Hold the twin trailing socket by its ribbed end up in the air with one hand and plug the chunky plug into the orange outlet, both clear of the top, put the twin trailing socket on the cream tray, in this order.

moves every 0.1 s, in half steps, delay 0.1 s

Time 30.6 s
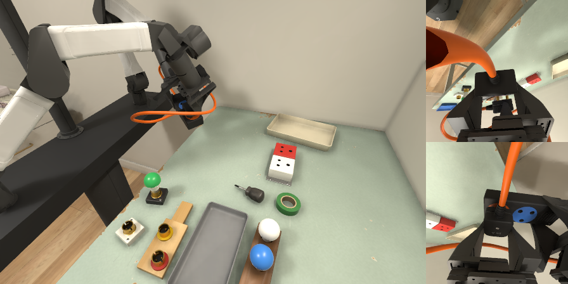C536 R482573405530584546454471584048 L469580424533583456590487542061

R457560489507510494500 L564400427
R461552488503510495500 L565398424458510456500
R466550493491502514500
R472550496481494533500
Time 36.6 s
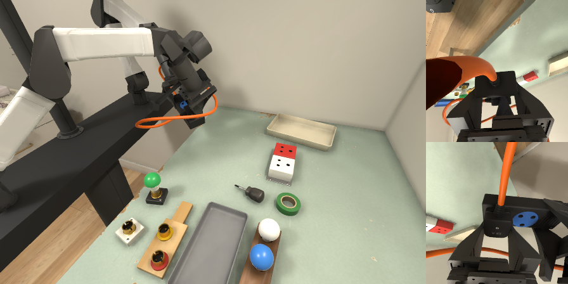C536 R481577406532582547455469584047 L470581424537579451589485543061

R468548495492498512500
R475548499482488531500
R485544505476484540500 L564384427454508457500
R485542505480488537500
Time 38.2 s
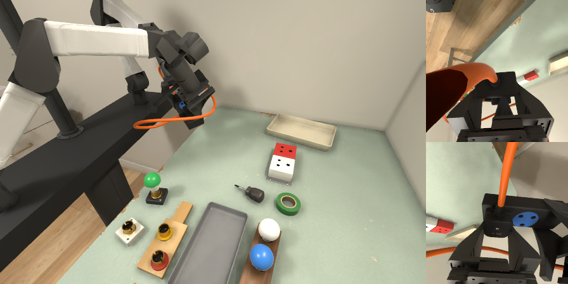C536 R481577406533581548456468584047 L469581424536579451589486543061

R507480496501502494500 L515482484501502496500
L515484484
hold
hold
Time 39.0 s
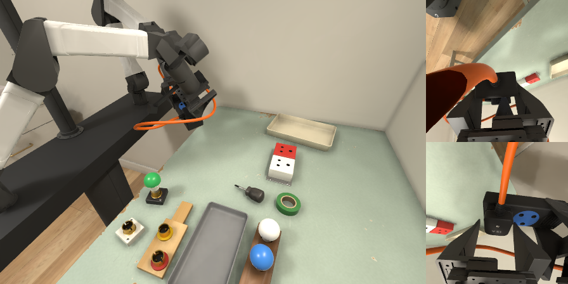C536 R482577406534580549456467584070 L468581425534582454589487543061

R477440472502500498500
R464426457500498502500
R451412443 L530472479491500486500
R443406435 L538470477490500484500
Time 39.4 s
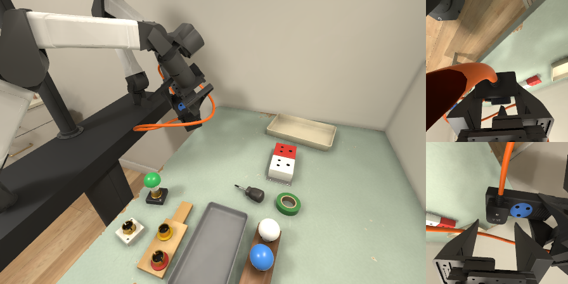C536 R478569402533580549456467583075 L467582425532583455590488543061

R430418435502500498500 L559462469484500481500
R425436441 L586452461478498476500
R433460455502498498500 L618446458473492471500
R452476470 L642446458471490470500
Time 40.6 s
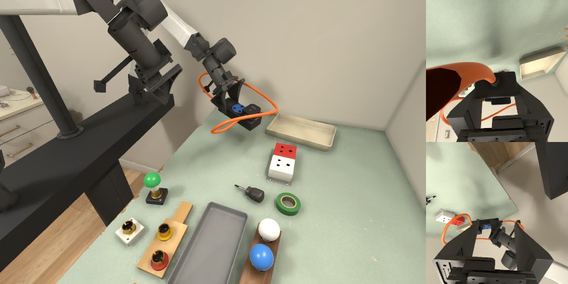C536 R461553387533580549456467584075 L520588424551572454575489566061

L669456487477484472500
L670458491480482474500
L666456492480482474500
L662452491481484471500
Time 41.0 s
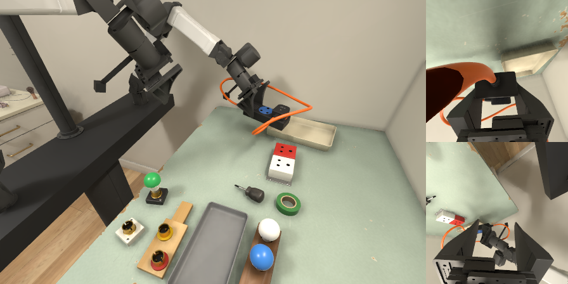C536 R461553387533580549456467584075 L545592424559568456566492575061

L656450492481484471500
L648446494481486471500
L626444497484488473500
L602440498486490474500
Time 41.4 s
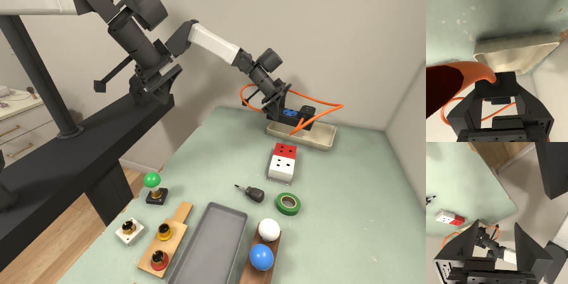C536 R461553387533580549456467584075 L568595424566563458557495582061

L577434497488492474500
L562428494
hold
L546422494
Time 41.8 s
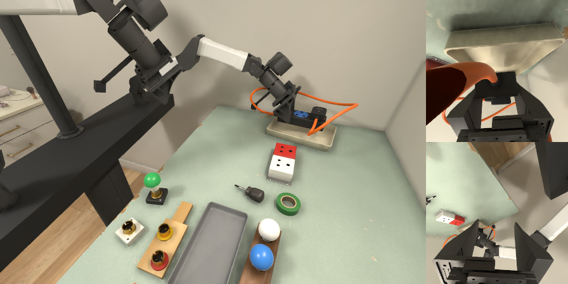C536 R461553387533580549456467584075 L577598424568561460553496585061

hold
hold
hold
L544418494
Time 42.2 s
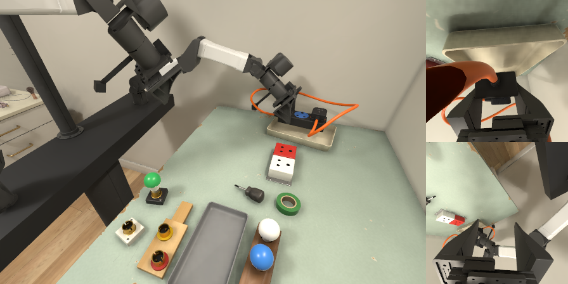C536 R461553387533580549456467584075 L577598424568561460553496585061

hold
L546428496492500475500
L548442502495500477500
L548462504497500478500
L546478502
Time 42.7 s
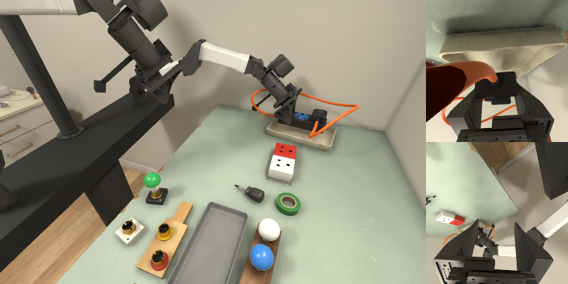C536 R461553387533580549456467584075 L578601425567563461553497585061

L541488499495500479500
L533494501496500482500
L525494503499500486500
L515512505500500492500
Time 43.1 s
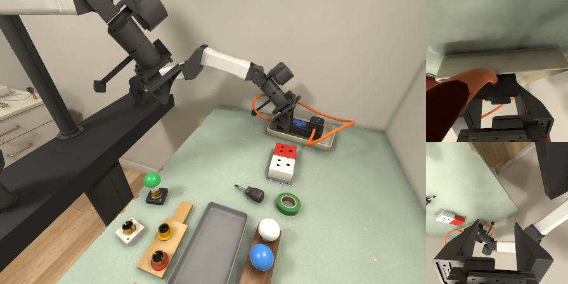C536 R461553387533580549456467584075 L578608426566565462553497585061

L508528508501500496500
L498544511502500502500
L494548511503500503500
L494544511503500503500
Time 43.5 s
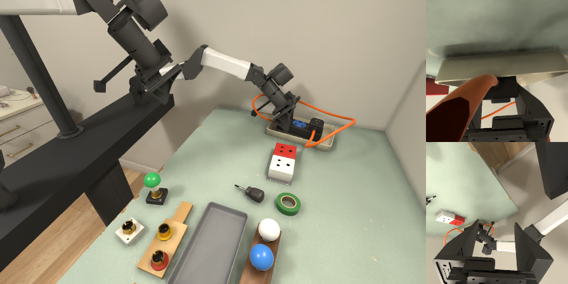C536 R461553387533580549456467584075 L577609426566565462552497585061

hold
hold
hold
hold
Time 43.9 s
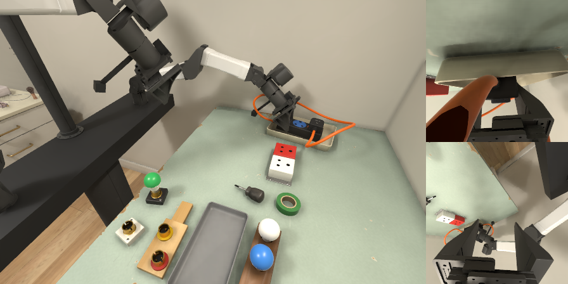C536 R461553387533580549456467584075 L578609426566565462552497585061

hold
L494536511503500503514
L498524509
L504496507502500500500
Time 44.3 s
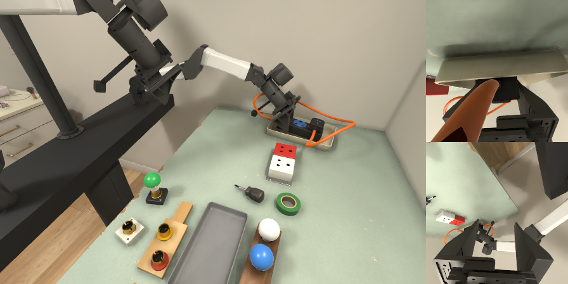C536 R461553386533580549456467584075 L577609426566565462553497585075

L511458504498504492500
L514436499497508488500
L516416490499512484500
L522402471499518476500
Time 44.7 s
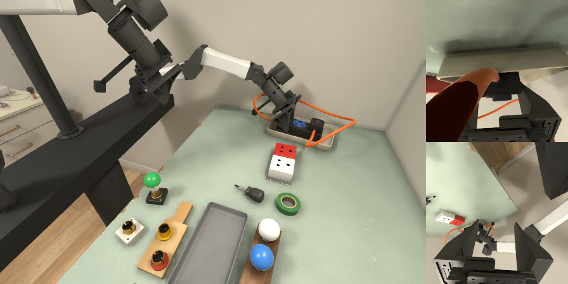C536 R461553386533580549456467584075 L577607425565565459555497583075

L530392450497524466500
L534376441495526458500
L537362435494526456500
L528378441494520464500
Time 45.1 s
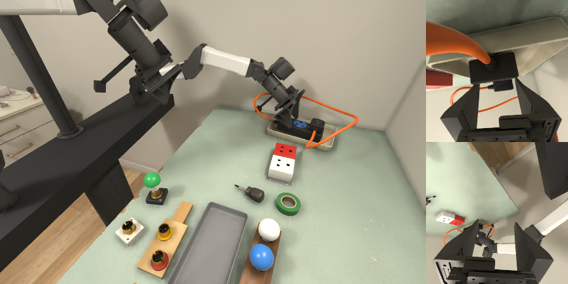C536 R461553387533580549456467584075 L580599421567557453563489577075

L518408459496514474500
hold
hold
L508454488497504488500
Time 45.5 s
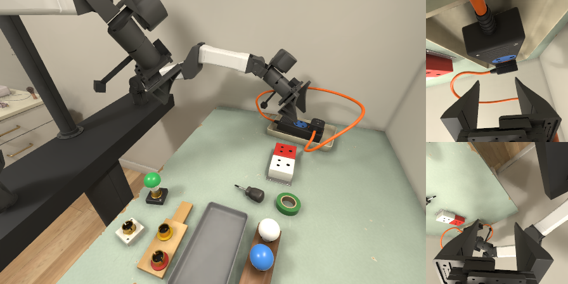C536 R461553386533580549456467584075 L582591416569551448566485573075

hold
hold
hold
hold
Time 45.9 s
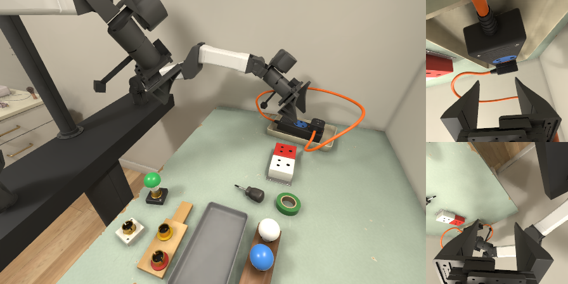C536 R461553386533580549456467584075 L582591416569551448566485573075

L500452482495498495500
L490452472492492502500
L473452453492486510500
L460452437490484512500
L447450438492484510500
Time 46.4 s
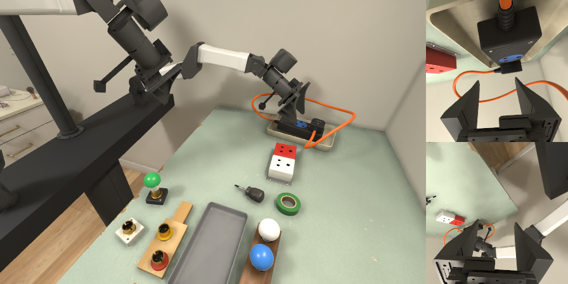C536 R461553386533580549456467584075 L579590412568554451563491577075

L438444450495486505500
L418440465501488506500
L402442474506488509500
L406456484508490510500
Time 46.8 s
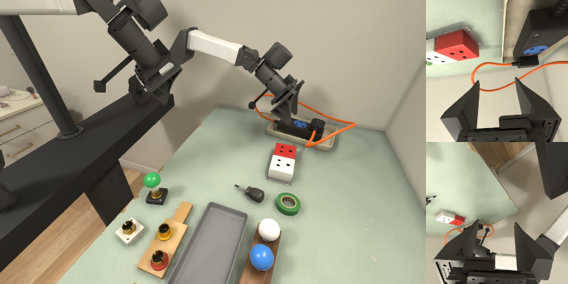C536 R461553386533580549456467584075 L567584402568558455556497583075

L425470492506492509500
L452482498504496507500
hold
hold
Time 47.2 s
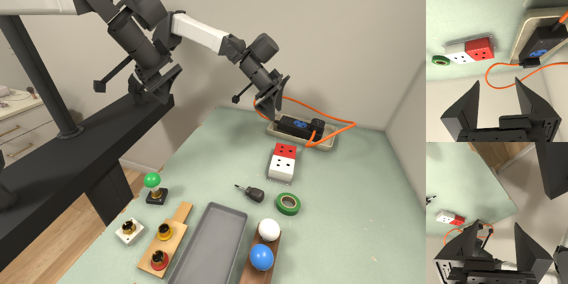C536 R461553386533580549456467584075 L552580400565565461553497585075

hold
hold
hold
hold
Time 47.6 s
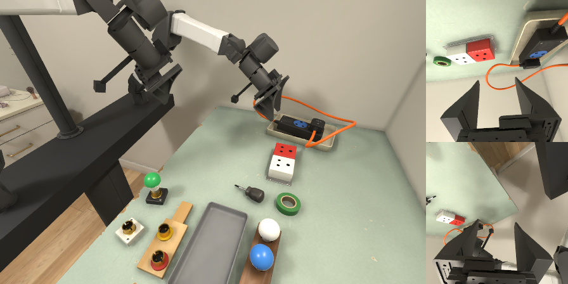C536 R461553386533580549456467584075 L552580399565565461553497585075

hold
hold
hold
hold
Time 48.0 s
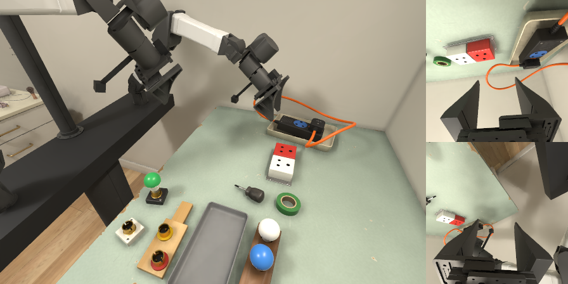C536 R461553386533580549456467584075 L552580399565565461553497585075

hold
hold
hold
hold
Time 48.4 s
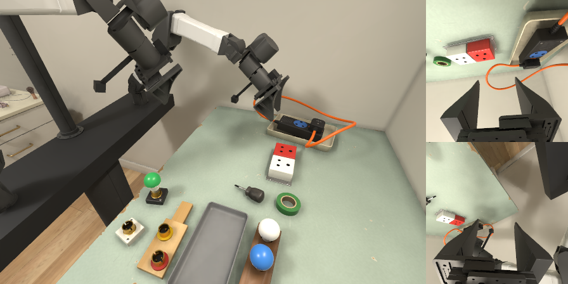C536 R461553386533580549456467584075 L552580399565565461553497585075

hold
hold
hold
hold
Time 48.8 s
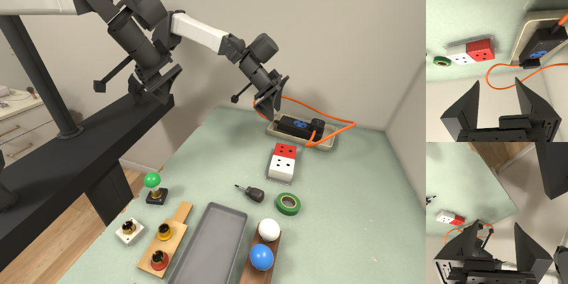C536 R461553386533580549456467584075 L552580399565565461553497585075

hold
hold
hold
hold
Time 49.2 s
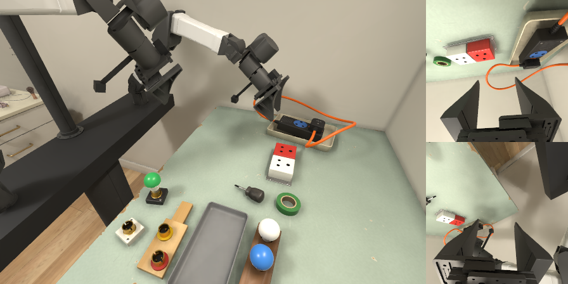C536 R461553386533580549456467584075 L552580399565565461553497585075

done
